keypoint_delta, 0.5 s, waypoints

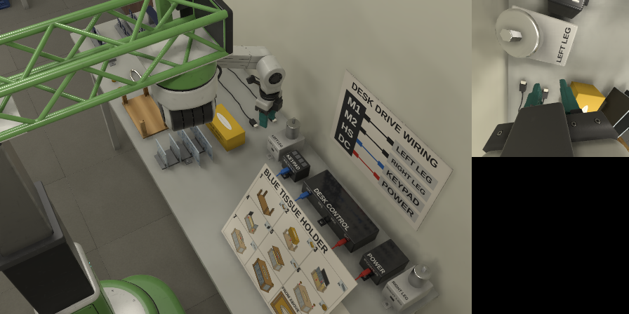R 115 1266 1161, 0 100 -1, -58 -1 -81, 38. Base. Camera 1370, 0 79 62, 100 0 0

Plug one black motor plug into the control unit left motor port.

R460522565512499489486500514 B500500500
